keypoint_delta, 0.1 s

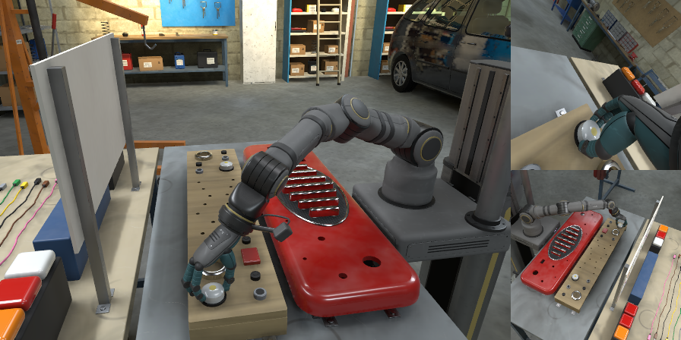R -73 448 501, 0 100 0, -88 0 -47, 32, tips 13 16 104, 18 60 105, 3 61 105. Base. Camera 1374, 0 41 91, 100 0 0

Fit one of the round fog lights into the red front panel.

R500479500488500493514500507t501517496i500489497m500493498 B500500500
